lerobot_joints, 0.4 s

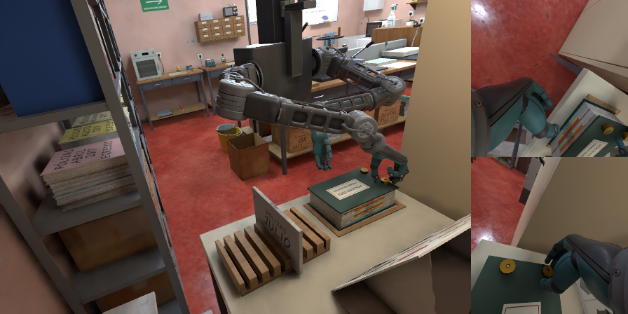R joints 95 38 -111 96 91 -36 1, 565 -68 88, 0 -1 -100, 55 83 -1, 32, tips 15 23 124, 24 70 125, 6 71 125, -10 40 66. L joints 64 25 -105 134 16 -81 -99, 343 -54 60, 80 -55 -24, 20 -14 97, 41, tips 15 -19 124, 21 -74 125, 4 -75 125, -13 -75 121. Torso joints 303. Base. Camera 918 -785 569, -78 43 -45, 54 83 -12
{"right_j1.pos": 95.2, "right_j2.pos": 38.1, "right_j3.pos": -110.8, "right_j4.pos": 96.4, "right_j5.pos": 91.4, "right_j6.pos": -35.6, "right_j7.pos": 1.0, "right_grip.pos": 34, "right_thumb_x.pos": 15.2, "right_thumb_y.pos": 23.2, "right_thumb_z.pos": 124.0, "right_index_x.pos": 23.8, "right_index_y.pos": 70.3, "right_index_z.pos": 125.0, "right_middle_x.pos": 6.5, "right_middle_y.pos": 70.5, "right_middle_z.pos": 124.9, "right_ring_x.pos": -9.8, "right_ring_y.pos": 40.5, "right_ring_z.pos": 65.9, "left_j1.pos": 63.9, "left_j2.pos": 25.4, "left_j3.pos": -105.3, "left_j4.pos": 134.2, "left_j5.pos": 16.4, "left_j6.pos": -81.3, "left_j7.pos": -98.8, "left_grip.pos": 42, "left_thumb_x.pos": 14.8, "left_thumb_y.pos": -18.9, "left_thumb_z.pos": 124.0, "left_index_x.pos": 20.6, "left_index_y.pos": -74.4, "left_index_z.pos": 125.4, "left_middle_x.pos": 4.4, "left_middle_y.pos": -75.0, "left_middle_z.pos": 124.8, "left_ring_x.pos": -12.5, "left_ring_y.pos": -75.2, "left_ring_z.pos": 121.3, "t1.pos": 303.3, "forward.pos": 0.0, "left.pos": 0.0, "turn_left.pos": 0.0}

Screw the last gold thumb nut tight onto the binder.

{"right_j1.pos": 83.6, "right_j2.pos": 34.3, "right_j3.pos": -95.0, "right_j4.pos": 81.6, "right_j5.pos": 114.4, "right_j6.pos": -55.1, "right_j7.pos": -52.5, "right_grip.pos": 34, "right_thumb_x.pos": 15.1, "right_thumb_y.pos": 23.4, "right_thumb_z.pos": 124.0, "right_index_x.pos": 23.7, "right_index_y.pos": 69.9, "right_index_z.pos": 124.9, "right_middle_x.pos": 6.5, "right_middle_y.pos": 70.7, "right_middle_z.pos": 125.0, "right_ring_x.pos": -9.9, "right_ring_y.pos": 40.9, "right_ring_z.pos": 65.6, "left_j1.pos": 63.9, "left_j2.pos": 25.5, "left_j3.pos": -105.3, "left_j4.pos": 134.3, "left_j5.pos": 16.5, "left_j6.pos": -81.3, "left_j7.pos": -98.9, "left_grip.pos": 42, "left_thumb_x.pos": 14.7, "left_thumb_y.pos": -18.4, "left_thumb_z.pos": 123.9, "left_index_x.pos": 20.6, "left_index_y.pos": -74.7, "left_index_z.pos": 125.5, "left_middle_x.pos": 4.2, "left_middle_y.pos": -75.8, "left_middle_z.pos": 124.8, "left_ring_x.pos": -12.3, "left_ring_y.pos": -75.3, "left_ring_z.pos": 121.3, "t1.pos": 303.3, "forward.pos": 0.0, "left.pos": 0.1, "turn_left.pos": 0.0}
